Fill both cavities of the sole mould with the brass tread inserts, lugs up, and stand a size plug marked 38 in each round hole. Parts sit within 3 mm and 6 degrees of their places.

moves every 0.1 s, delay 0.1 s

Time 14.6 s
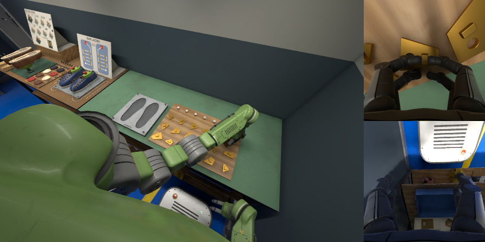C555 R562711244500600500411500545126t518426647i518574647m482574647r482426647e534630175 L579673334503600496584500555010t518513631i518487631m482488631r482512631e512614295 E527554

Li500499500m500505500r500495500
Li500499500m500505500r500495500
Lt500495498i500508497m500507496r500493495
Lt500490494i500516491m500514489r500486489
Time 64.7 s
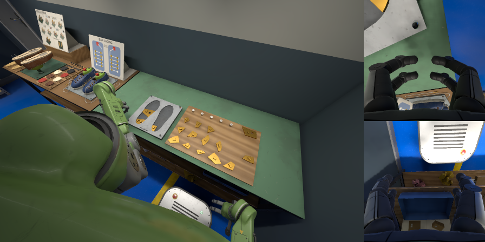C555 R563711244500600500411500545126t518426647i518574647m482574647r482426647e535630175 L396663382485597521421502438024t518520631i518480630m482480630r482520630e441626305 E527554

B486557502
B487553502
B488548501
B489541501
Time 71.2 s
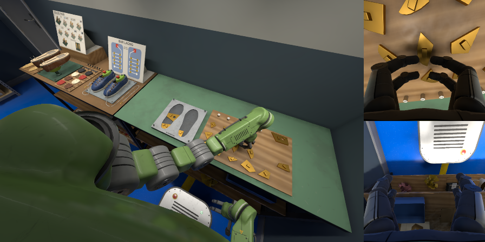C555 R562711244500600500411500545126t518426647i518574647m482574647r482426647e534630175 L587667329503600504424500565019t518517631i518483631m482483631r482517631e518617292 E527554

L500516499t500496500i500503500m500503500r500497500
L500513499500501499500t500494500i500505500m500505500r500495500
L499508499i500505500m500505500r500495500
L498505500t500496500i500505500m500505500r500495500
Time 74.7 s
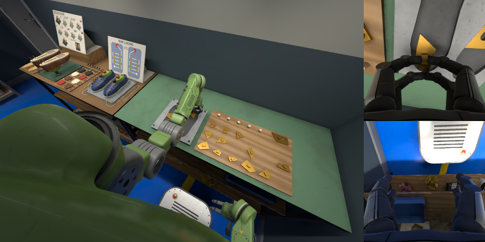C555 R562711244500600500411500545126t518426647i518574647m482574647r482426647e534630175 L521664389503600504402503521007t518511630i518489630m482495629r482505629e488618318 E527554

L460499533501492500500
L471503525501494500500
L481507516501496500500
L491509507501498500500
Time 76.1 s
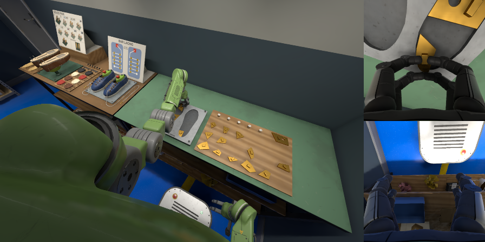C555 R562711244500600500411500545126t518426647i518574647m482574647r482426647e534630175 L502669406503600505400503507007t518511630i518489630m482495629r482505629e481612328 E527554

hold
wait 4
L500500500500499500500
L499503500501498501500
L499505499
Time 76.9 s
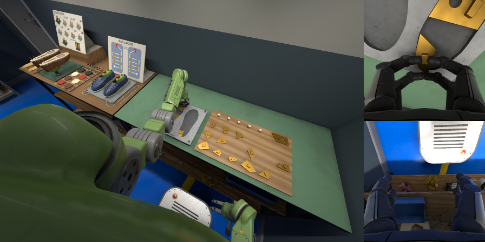C555 R562711244500600500411500545126t518426647i518574647m482574647r482426647e534630175 L502669406503600505400503506007t518511630i518489630m482495629r482505629e481612328 E527554

L500506499500499500500
L501504499
L502503499
hold
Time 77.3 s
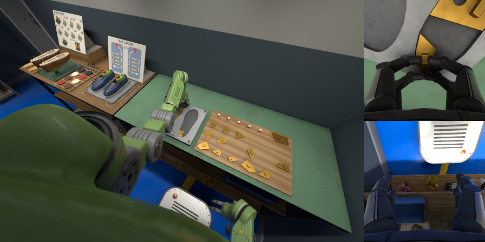C555 R562711244500600500411500545126t518426647i518574647m482574647r482426647e534630175 L502672406503600505400502504007t518511630i518489630m482495629r482505629e481612328 E527554

L500500500
L500500499
L500499499
hold
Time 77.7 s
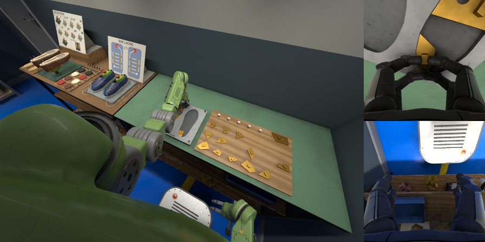C555 R562711244500600500411500545126t518426647i518574647m482574647r482426647e534630175 L502673406503600506400502504007t518511630i518489630m482495629r482505629e481612328 E527554

hold
L500499499t500492496i500514492m500511493r500489494
Lt500497499i500505498m500504498r500496498
Lt500501500i500499500m500499500r500501500
Lt500501500
Lt500502499i500498499m500499499r500502499
Lt500502499i500498499m500498499
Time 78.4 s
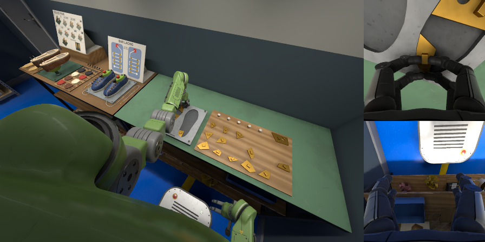C555 R562711244500600500411500545126t518426647i518574647m482574647r482426647e535630175 L502673406503600506400502504011t518514630i518487631m482493629r482507629e481612328 E527554

Lt500504500i500496500m500494500r500506500
Lm500493501r500507501
Lt500501501i500499501m500494502r500507502
Lm500496501
L500498499
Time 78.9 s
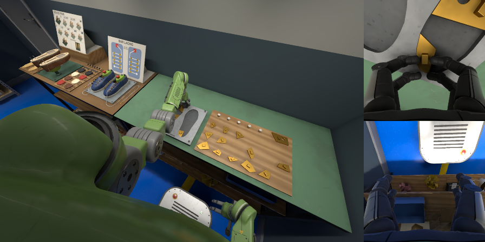C555 R562711244500600500411500545126t518426647i518574647m482574647r482426647e534630175 L502673406503600506400502504018t518517630i518484631m482486630r482514629e481612328 E527554

L500493499t500499500
L501488497t500502500i500498499m500497500r500503500
L506484491t500505500i500494500m500494500r500506500
L512483483500499500500
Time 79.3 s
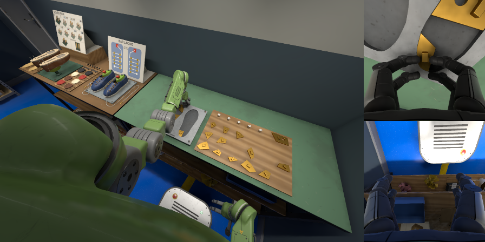C555 R562711244500600500411500545126t518426647i518574647m482574647r482426647e534630175 L502670406503600506400502504017t518516630i518484631m482484630r482516630e481612328 E527554

L520489472500498500500
L529495462500498501500
L535499454499498501500
L539500449499497501500
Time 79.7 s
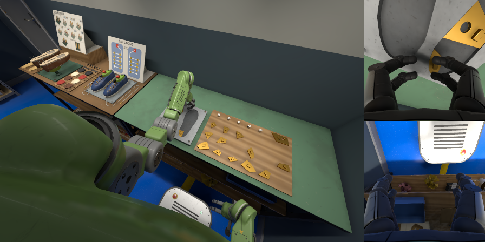C555 R563711244500600500411500545126t518426647i518574647m482574647r482426647e535630175 L511666395502600507400502502027t518521631i518478631m482479630r482521630e484618320 E527554

L541501447499497501500
L541500447499497501500
L540500447498497500500
L539500449498497500500
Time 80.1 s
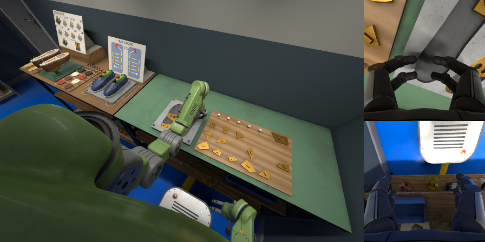C555 R562711244500600500411500545126t518426647i518574647m482574647r482426647e534630175 L528666373501600507400501498027t518521631i518478631m482478630r482521630e489626306 E527554

L534500454
L528500462499498500500
L519500474
L511500485
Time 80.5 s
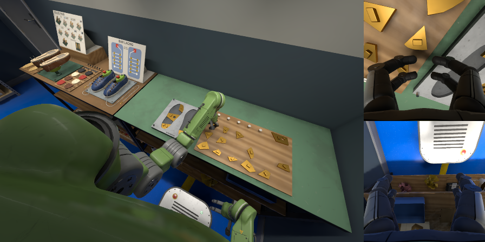C555 R562711244500600500411500545126t518426647i518574647m482574647r482426647e534630175 L542666354500600506400500494027t518521631i518478631m482478630r482521630e494628297 E527554

L505500493
L501500497500500500500
hold
hold
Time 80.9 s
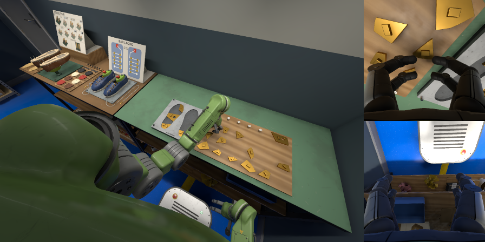C555 R562711244500600500411500545126t518426647i518574647m482574647r482426647e534630175 L546666350500600505400500493027t518521631i518478631m482478630r482521630e495629295 E527554

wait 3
L499499500
hold
L499500500
hold
hold
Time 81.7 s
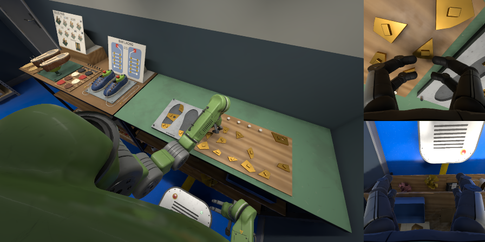C555 R562711244500600500411500545126t518426647i518574647m482574647r482426647e534630175 L546666350500600505400500493027t518521631i518478631m482478630r482521630e495629295 E527554

hold
L499499499
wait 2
L499503499
L499507500
L499512500
L498515500t500495500i500503500m500502500r500498500
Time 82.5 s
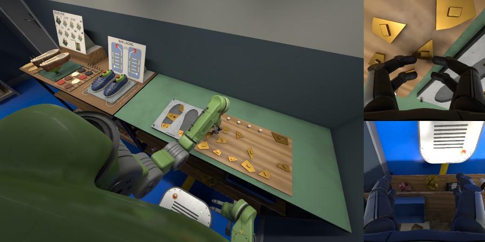C555 R562711244500600500411500545126t518426647i518574647m482574647r482426647e534630175 L546667350500600505400500493027t518521631i518478631m482478630r482521630e494629295 E527554

L498514499t500493500i500505500m500505500r500495500
L499509499500500500500i500505500
L500505499i500505500m500505500r500495500
L499503499t500503500i500501500m500505500r500495500
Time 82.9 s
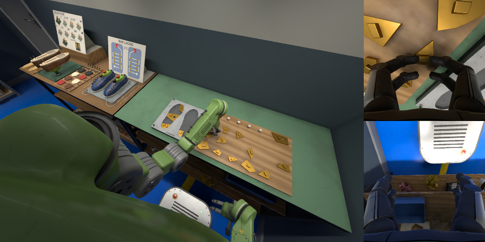C555 R562711244500600500411500545126t518426647i518574647m482574647r482426647e534630175 L545673350500600505400500493018t518515631i518482631m482482630r482518630e494631294 E527554

Lm500505500r500495500
Lm500505500r500495500
Lm500505500r500495500
Lm500505500r500495500
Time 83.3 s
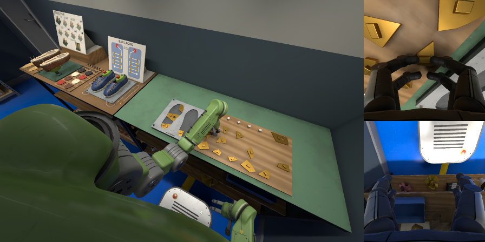C555 R562712244500600500411500545126t518426647i518574647m482574647r482426647e534630175 L545674350500600505400500493019t518518630i518483630m482488630r482512630e493632294 E527554

Lm500505500r500495500
Lm500505500r500495500
Lt500497499i500504498m500503498r500497498
Lt500492497i500510495m500508494r500492494
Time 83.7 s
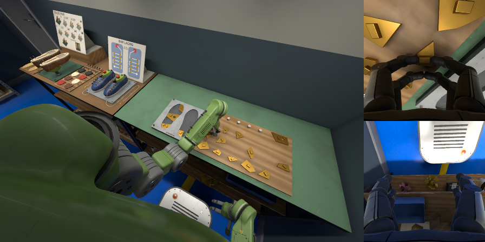C555 R562711244500600500411500545126t518426647i518574647m482574647r482426647e534630175 L545674350500600505400500493019t518518630i518483630m482493631r482507631e493632294 E527554

Lt500488494i500516491m500514489r500486489
L499500500500500500500i500517491m500514490r500486490
L499499500t500489495i500518491m500515490r500485490
L499494499
L499487500t500489494
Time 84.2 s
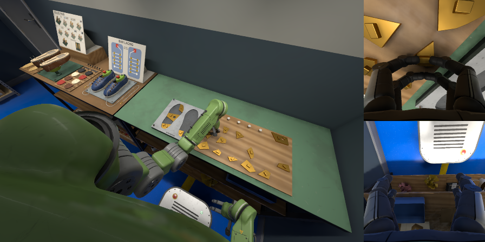C555 R562711244500600500411500545126t518426647i518574647m482574647r482426647e534630175 L545674350499600505400500493015t518515630i518484630m482494629r482506629e494631294 E527554

L496479504500499500500
Re500501500 L491475509500497500500e500486507
L482480518500494500500
L474489527500492500500
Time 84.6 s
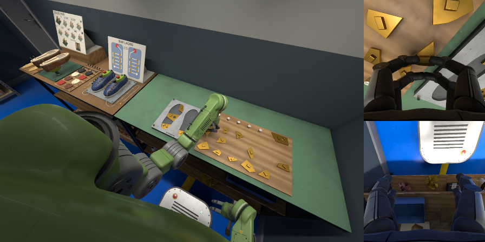C555 R562712244500600500411500545126t518426647i518574647m482574647r482426647e534631175 L542666353500600505400500490015t518515630i518484630m482494629r482506629e494629296 E527554

L467496536500490500500
L461498542500488499500
L458499544500487499500
L458499544500487500500
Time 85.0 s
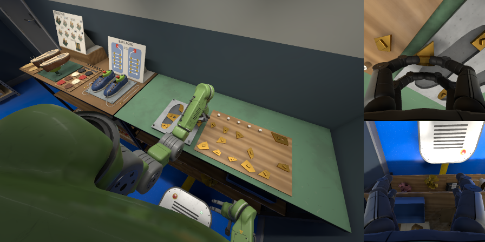C555 R562712244500600500411500545126t518426647i518574647m482574647r482426647e534631175 L528664370500600504403501474015t518515630i518484630m482494629r482506629e490626303 E527554

L458498544501487500500
L458498544501487500500
L458499544501487500500
L459499543502487500500
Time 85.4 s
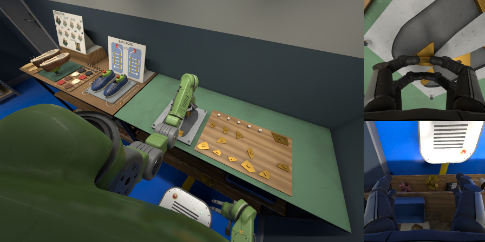C555 R562712244500600500411500545126t518426647i518574647m482574647r482426647e534631175 L509664389499600504410501456015t518515630i518484630m482494629r482506629e485621315 E527554

L462498539502488500500
L468498534501490499500
L476503526501492499500
L484508516502495500500
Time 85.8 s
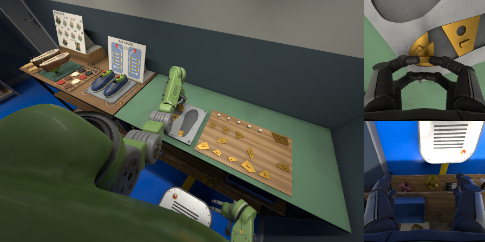C555 R562712244500600500411500545126t518426647i518574647m482574647r482426647e534630174 L495665404499600504418501443015t518515630i518484630m482494629r482506629e479613327 E527554

L493510507501497500500
L499509502501499500500
L501504500
hold
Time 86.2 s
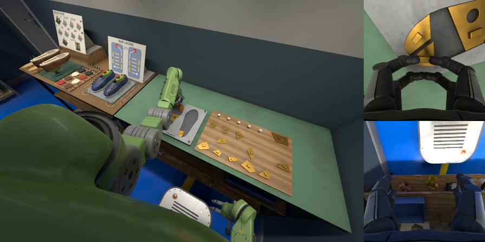C555 R563712244500600500411500545126t518426647i518574647m482574647r482426647e535630174 L491669409499600505421502438015t518515630i518484630m482494629r482506629e477611330 E527554

hold
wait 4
L501498498
hold
hold
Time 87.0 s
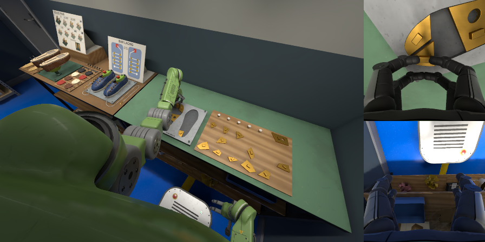C555 R562712244500600500411500545126t518426647i518574647m482574647r482426647e535631175 L491669409499600505421502438015t518515630i518484630m482494629r482506629e477611330 E527554

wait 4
L499501499
L499504499499500500500
L500505498
L500505499
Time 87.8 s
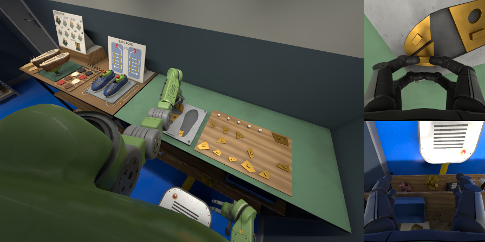C555 R562712244500600500411500545126t518426647i518574647m482574647r482426647e535631175 L491670409499600504421502438015t518515630i518484630m482494629r482506629e477611330 E527554

L501505500
L502503502500501500500
L502501501
L501501499
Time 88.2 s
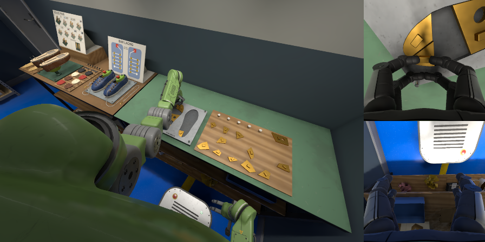C555 R562712244500600500411500545126t518426647i518574647m482574647r482426647e535630175 L491673410499600504421501439015t518515630i518484630m482494629r482506629e478610331 E527554

hold
hold
L500499499t500491495i500514492m500512493r500488493
Lt500497499i500505498m500504498r500496498
Lt500501500i500500501m500499500r500501500
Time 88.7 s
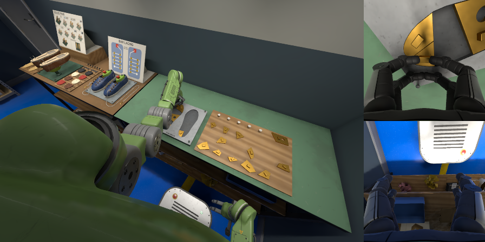C555 R562712244500600500411500545126t518426647i518574647m482574647r482426647e535631175 L492673410499600504421501439016t518515631i518484631m482494629r482506629e478610331 E527554

Lt500501500i500499500
Lt500502500i500498500m500498500r500502500
Lt500502499i500498499m500498499r500502499
Lt500506500i500494499m500493500r500507500
Lt500506500i500494500m500489501r500511501
Lt500503501i500497500m500490501r500510501
Li500501500
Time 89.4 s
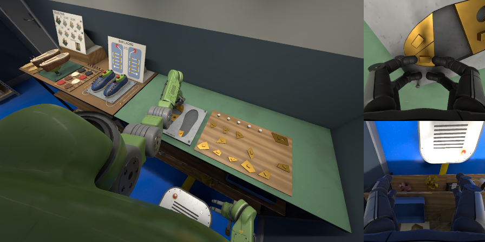C555 R562712244500600500411500545126t518426647i518574647m482574647r482426647e535631175 L492673410499600504421501439028t518522630i518478630m482486630r482513630e478610331 E527554

L500498499
L500494499i500502500
L501488498i500500501m500498500r500502500
L506483491t500499499i500499500
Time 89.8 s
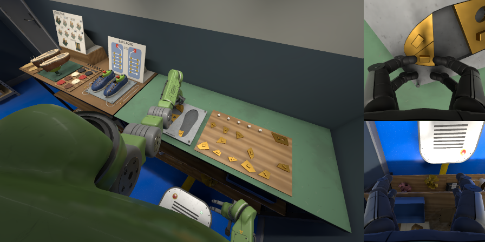C555 R562712244500600500411500545126t518426647i518574647m482574647r482426647e535631175 L492672410499600504421501439028t518522631i518479630m482480630r482519630e478610331 E527554

L512482483
L521487472500501501500t500499500
L530494463500502501500
L536499455500503501500
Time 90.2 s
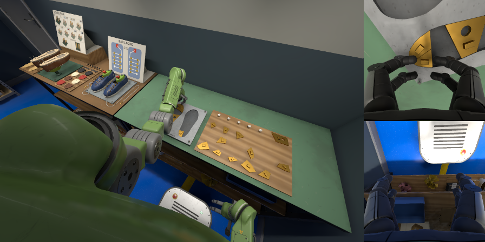C555 R563712244500600500411500545126t518426647i518574647m482574647r482426647e535630174 L495666405499600505421502439027t518522630i518478630m482479630r482521630e480615326 E527554

L541500450499503500500
L542500447499502500500
L542500447499502500500
L542501448499503500500
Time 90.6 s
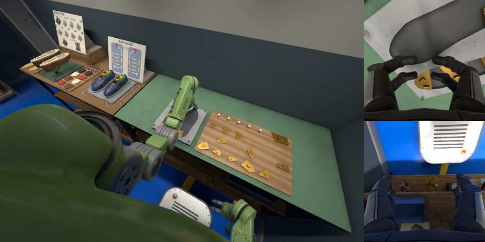C555 R562712244500600500411500545126t518426647i518574647m482574647r482426647e534631175 L511666386498600505418502442027t518521631i518478630m482479630r482521630e485624311 E527554

L542500448499503500500
L542500447499502500500
L542500447499502500500
Re500501500 L541500448499503501500e512498477
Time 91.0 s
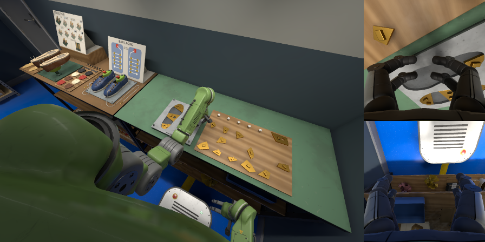C555 R562712244500600500411500545126t518426647i518574647m482574647r482426647e534631175 L532666361498600506416502446027t518521631i518478630m482479630r482521630e490629299 E527554

Re500502500 L541500448499503500500e512494479
L541500447499503500500e513496480
L541500448499503500500e516499483
L541499449e518499484
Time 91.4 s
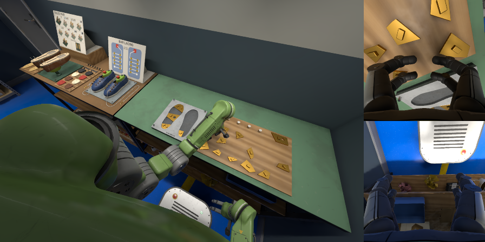C555 R562712244500600500411500545126t518426647i518574647m482574647r482426647e534631175 L547666341498600506414501449027t518521631i518478630m482479630r482521630e495629289 E527554

L540499450499502499500e518498485
L534500456499502499500
Re501496501 L528500464499502500500e508501494
Re501497501 L519499475e511497493
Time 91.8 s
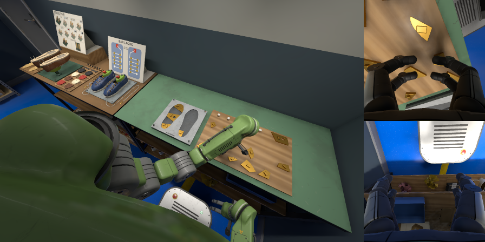C555 R562712244500600500411500545126t518426647i518574647m482574647r482426647e534631175 L566666318497600505412500452027t518521631i518478630m482479630r482521630e502627283 E527554

L511499485499501499500
L504500493
hold
hold
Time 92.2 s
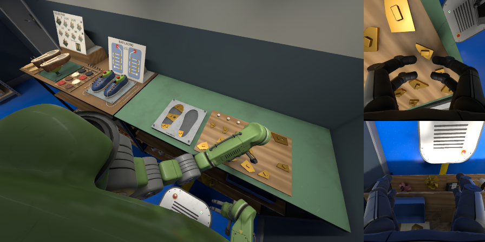C555 R562712244500600500411500545126t518426647i518574647m482574647r482426647e534631175 L573666310497600504412500453027t518521631i518478630m482479630r482521630e506627281 E527554

hold
hold
hold
L498500500
hold
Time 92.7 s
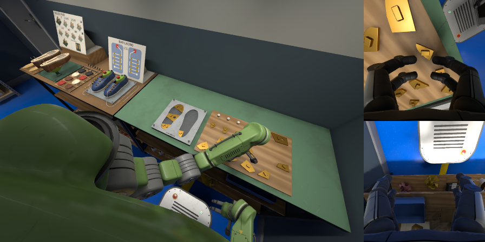C555 R562712244500600500411500545126t518426647i518574647m482574647r482426647e534631175 L573666310498600504412500453027t518521631i518478630m482479630r482521630e506627281 E527554

hold
hold
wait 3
L499503500
L498507500
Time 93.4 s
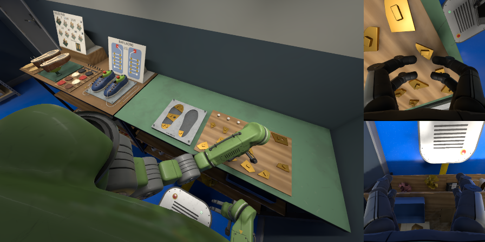C555 R562712244500600500411500545126t518426647i518574647m482574647r482426647e534631175 L572667310498600504412500453027t518521631i518478630m482479630r482521630e506628281 E527554

L498512501501501500500
L499516500t500497500i500503500m500502500r500498500
L499514500t500495500i500505500m500505500r500495500
L499509500
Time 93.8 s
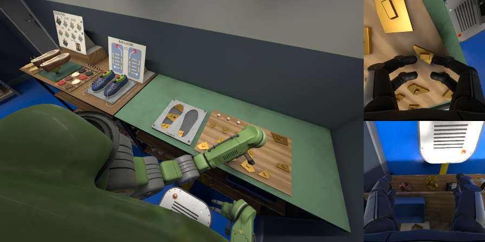C555 R562712244500600500411500545126t518426647i518574647m482574647r482426647e534631175 L572673310497600505411500454024t518520631i518480630m482480630r482520630e505630280 E527554

L499506500t500497500i500505500m500505500r500495500
L499504499t500502500i500505500m500505500r500495500
Li500499500m500505500r500495500
L498502500i500499500m500505500r500495500
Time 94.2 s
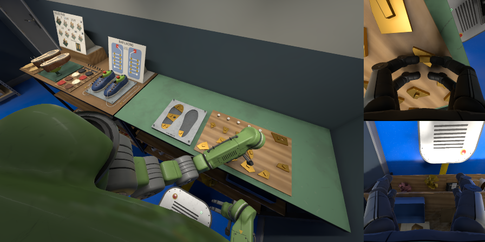C555 R562712244500600500411500545126t518426647i518574647m482574647r482426647e534631175 L573675311498600505411500454018t518518630i518484630m482486630r482514630e504631280 E527554

Lm500505500r500495500
Lm500505501r500495501
Lm500505500r500495500
Lm500505500r500495500
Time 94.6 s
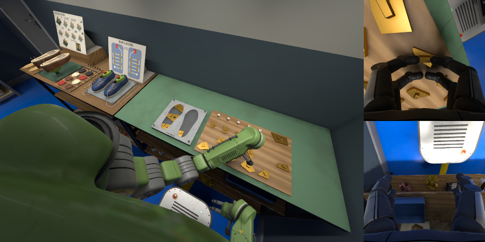C555 R562712244500600500411500545126t518426647i518574647m482574647r482426647e534631175 L572675311498600505411500454019t518518630i518483630m482492631r482508631e504631280 E527554

Lt500495499i500505498m500505496r500495496
Lt500491497i500512495m500510492r500490492
Lt500488494i500517491m500515488r500485488
Lt500490495m500514490r500486490
L499500499t500489495i500518491m500516490r500484490
L499495499
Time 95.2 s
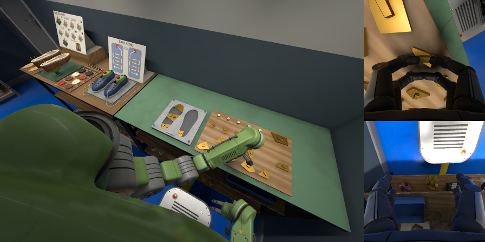C555 R562712244500600500411500545126t518426647i518574647m482574647r482426647e534631175 L572675311498600505411500454015t518515629i518484629m482494629r482506629e504631280 E527554

L498488500500501500500
L496479503500504500500
L491475506500508500500
L484480512500515500500
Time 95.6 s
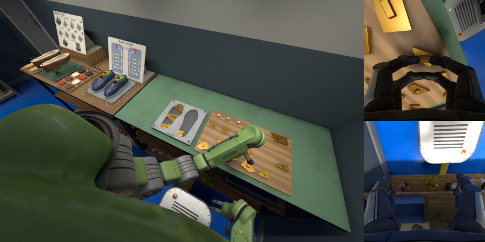C555 R562712244500600500411500545126t518426647i518574647m482574647r482426647e534631175 L571670311498600505410500456015t518515630i518485630m482494630r482506630e504630280 E527554

Re500501500 L476489517500523500500e483492503
L469495522500531500500
L464498526500536500500
L462499527500538500500
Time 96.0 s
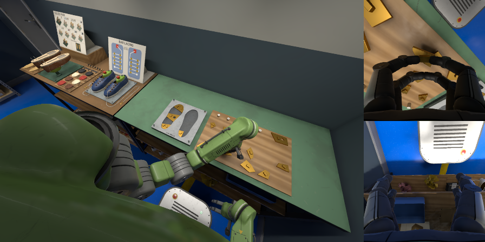C555 R562712244500600500411500545126t518426647i518574647m482574647r482426647e534632175 L562665318500600505401501488015t518515630i518485630m482494630r482506630e497627281 E527554

L462500526500539500500
L461500525500539500500
L461500523500539500500
L461500523501539501500
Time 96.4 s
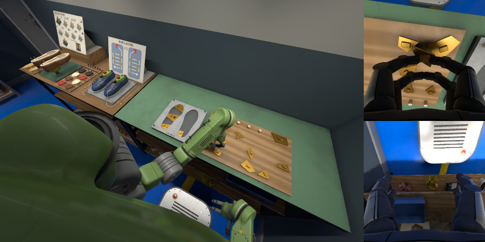C555 R562712244500600500411500545126t518426647i518574647m482574647r482426647e534632175 L546665329504600504411502545015t518515630i518485630m482494630r482506630e486627282 E527554

L460499523501539501500
L460499522500539500500
L460500521500538500500
L462500519500536501500
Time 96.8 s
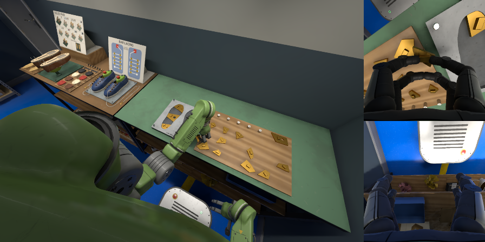C555 R562712244500600500411500545126t518426647i518574647m482574647r482426647e534632175 L529665339506600501451503587015t518515630i518485630m482494630r482506630e479625282 E527554

L467500516500531501500
Re500501500 L475502512500523501500e494490502
L483505508500516501500
L491508503500508501500
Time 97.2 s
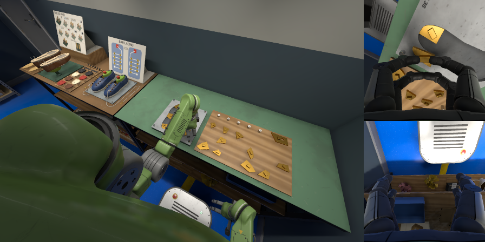C555 R563712244500600500411500545126t518426647i518574647m482574647r482426647e535632175 L515665346506600497494503600015t518515630i518485630m482494630r482506630e475620283 E527554

L497509501501503500500
hold
L499501499
hold
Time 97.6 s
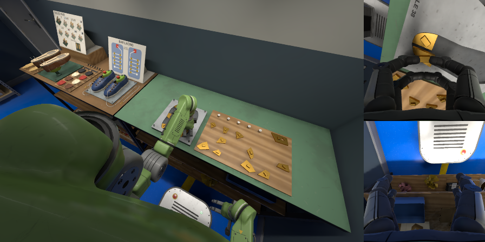C555 R563712244500600500411500545126t518426647i518574647m482574647r482426647e534632175 L512668348506600497503503600015t518515630i518485630m482494630r482506630e474621282 E527554

hold
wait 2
L501500500
hold
L500499499
